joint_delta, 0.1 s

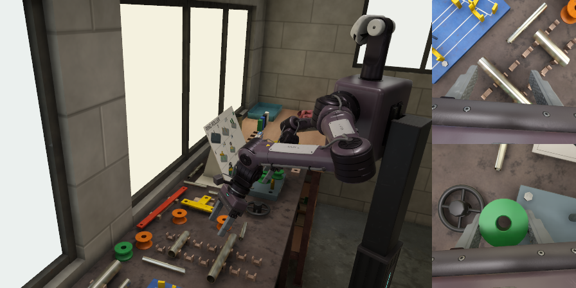R joints 46 21 -75 104 -64 -51 -78, 406 71 120, 32 31 -90, 69 -72 0, 59. L joints 95 133 -113 130 -60 -39 -37, 227 555 184, 20 43 -88, 91 -42 0, 76. Torso joints 933. Base. Camera -395 1213 822, 65 -66 -37, -70 -71 4

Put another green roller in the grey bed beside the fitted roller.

R509543538502476512543490 L500501500500501500499500 B500500500
